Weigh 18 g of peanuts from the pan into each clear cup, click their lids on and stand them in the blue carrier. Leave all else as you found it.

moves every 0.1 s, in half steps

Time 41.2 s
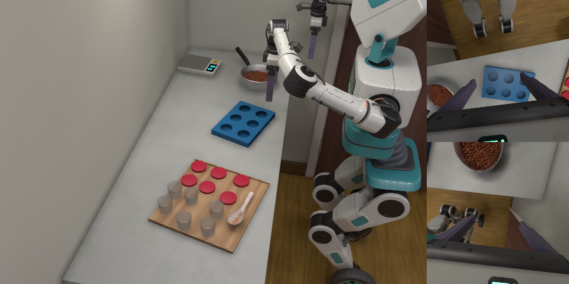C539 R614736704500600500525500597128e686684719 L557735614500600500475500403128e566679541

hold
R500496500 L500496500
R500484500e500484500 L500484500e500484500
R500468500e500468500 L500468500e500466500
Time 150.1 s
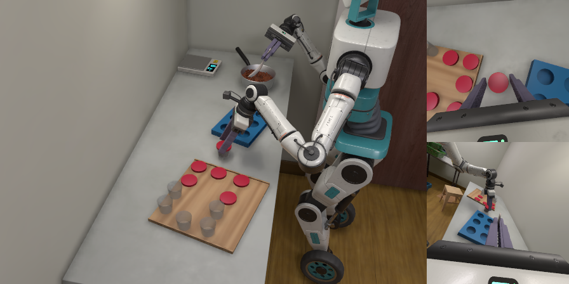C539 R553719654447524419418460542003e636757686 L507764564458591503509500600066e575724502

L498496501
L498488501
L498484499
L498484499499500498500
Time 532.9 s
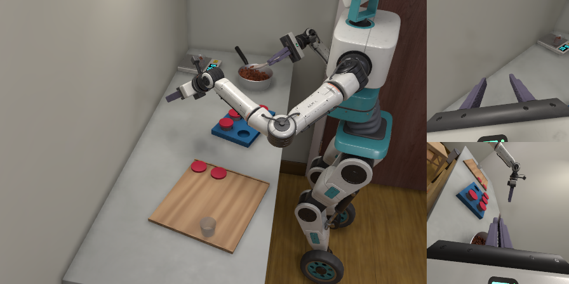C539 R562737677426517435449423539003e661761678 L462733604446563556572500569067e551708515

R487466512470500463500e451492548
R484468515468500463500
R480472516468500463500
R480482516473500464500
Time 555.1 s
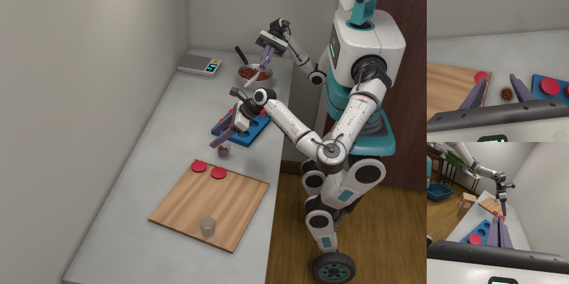C539 R549720636467524409411460522003e622757687 L498751558438578510509494599070e584715493

L459504452500434479500
L461504453503434480500
L466504456501436481500e443488561
L470502463501444483500e446468549
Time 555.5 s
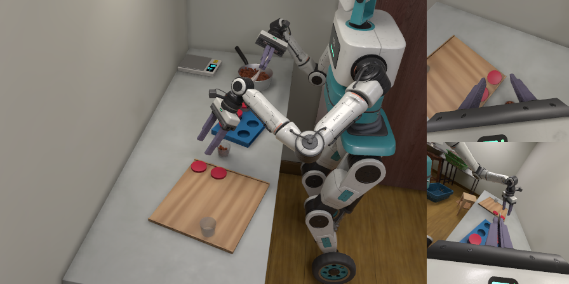C539 R549720636467524409411460522003e622757687 L490752549451586486464495593070e571716507

L475502470500454487503e456460536
L483506476499464490500e468466526
L489512482500476494500e480476516
L493518492501488498500e493488504
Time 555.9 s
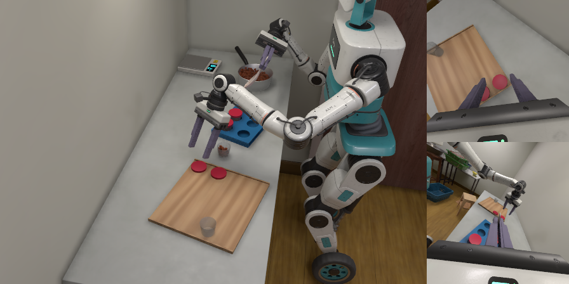C539 R549720636467524409411460522003e622758687 L485754542468590472435500576073e563708514

L498518499e498496501
L500510500500500500500e500500500
hold
hold
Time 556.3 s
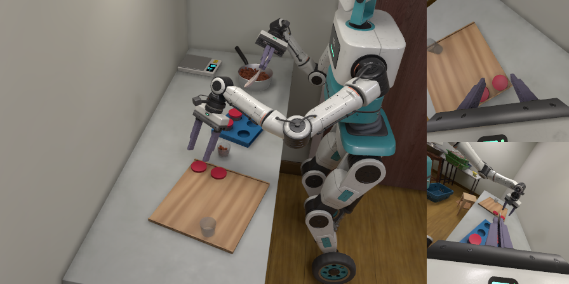C539 R549720636467524409411460522003e622757687 L485756542469591472433500575073e563708514

hold
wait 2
L500508500
L498518501
L498532499
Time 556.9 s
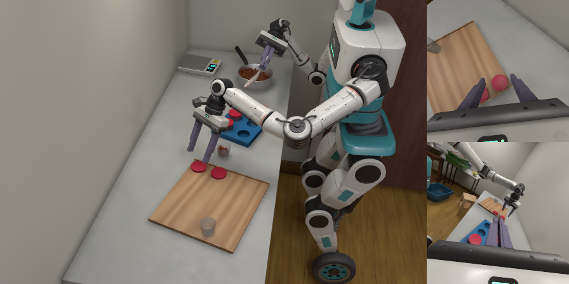C539 R549720636467524409411460522003e622757687 L484759542468591472433500575073e563709514

L498544501
L498550501
L498548501500498500500
L500536500
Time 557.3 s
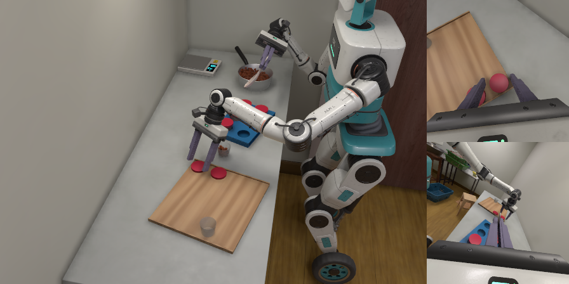C539 R549720636467524409411460522003e622757687 L484769542469591472433500574073e564712515

L500522500
L500510500
L500504500
hold
L500500500500500500483
hold
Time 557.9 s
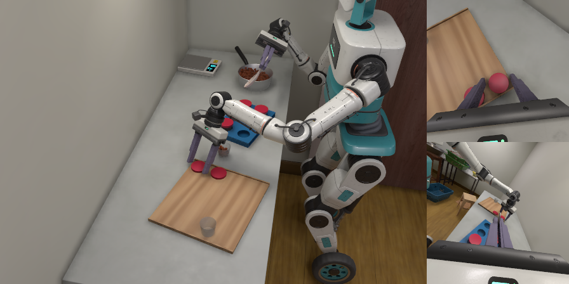C539 R549720636467524409411460522003e622757687 L484771542469591472433500574073e565714515

hold
hold
hold
hold
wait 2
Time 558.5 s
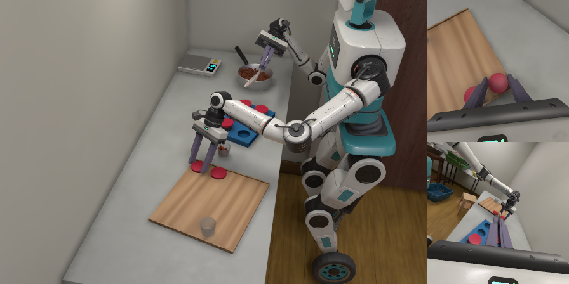C539 R549720636467524409411460522003e622757687 L484771542469591472433500574058e565714515

L500486500
L500470500
L502446499500502500500
L507432502500508500500
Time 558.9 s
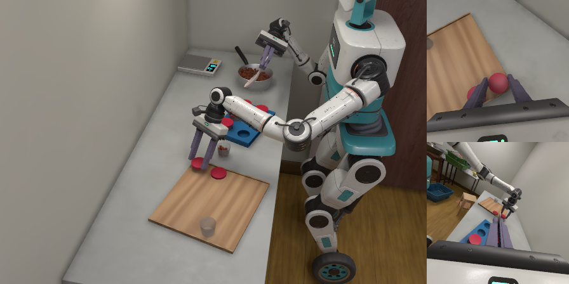C539 R549720636467524409411460522003e622757687 L484767542469591472433500574058e564711514

L519442507500522500500
L531462512500538500500
L545482518500554500500
L555496524500566500500
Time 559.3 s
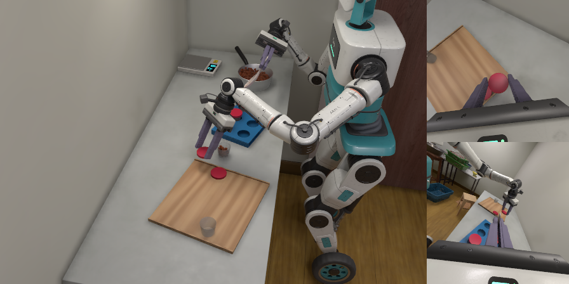C539 R549720636467524409411460521003e622757687 L491755545461590481456500590058e569708505

L562502526499572498500
L564502525499572498500
L564502525501572498500
L564500525501570498500
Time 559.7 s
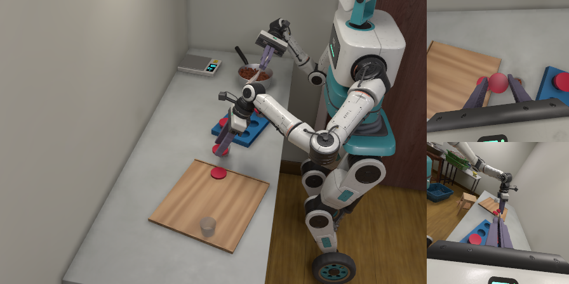C539 R549720636467524409411460521003e622757687 L505756550458591503509501600058e581706491

L559500524502564499500
L552500520502556499500
L542502515500546500500
L532500511500536500500
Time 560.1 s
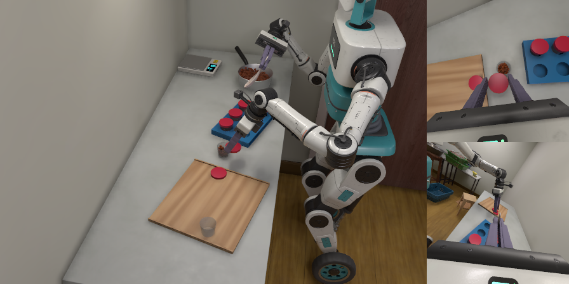C539 R549719636467524409411460522003e622757687 L516755555463590521550500587058e590702484

L523500508499524498500
L514500504499514498500
L507502502
hold
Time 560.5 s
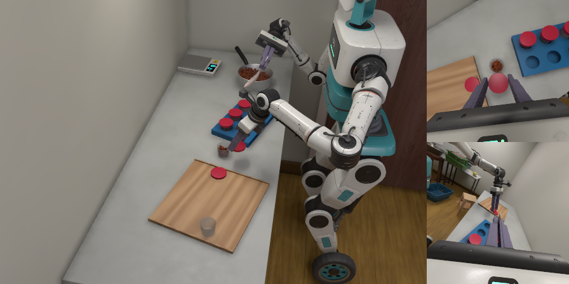C539 R549720636467524409411460522003e622757687 L520755556466591525561500579058e592701483

L500500500502500499500
hold
hold
L493502504
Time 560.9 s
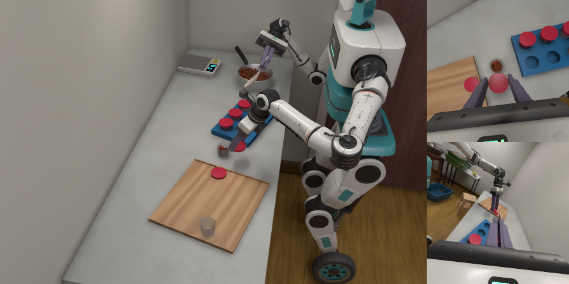C539 R549720636467524409411460522003e622757687 L520755556466590526561500579058e592701483

L484504511
L473506520
L461506530
L454510536
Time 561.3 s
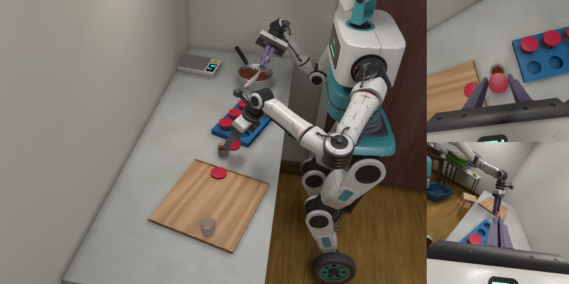C539 R549720636467524409411460522003e622757687 L514757560467591526561499579058e586704487

L454514536
L469522524
L488528510
L498524501
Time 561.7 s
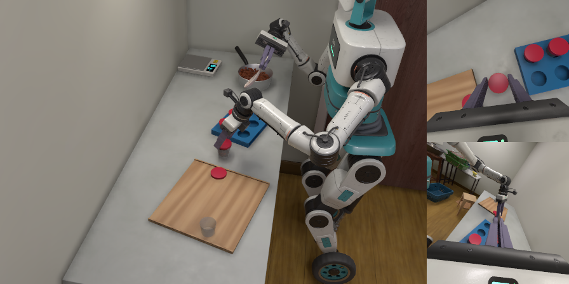C539 R549720636467524409411460522003e622757687 L507761566467591526561499579058e580708493

L500516500
L500508500
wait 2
L499502498500500500508
hold
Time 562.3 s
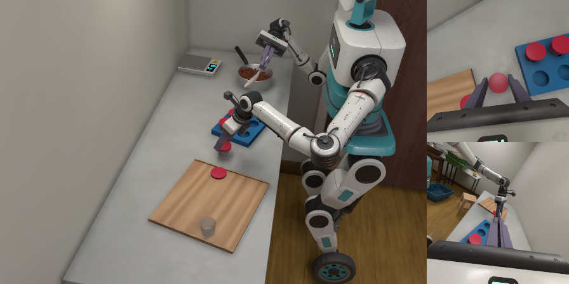C539 R549720636467524409411460522003e622757687 L507763566466590526561500579058e581709493

hold
hold
hold
L501500502
L500496500
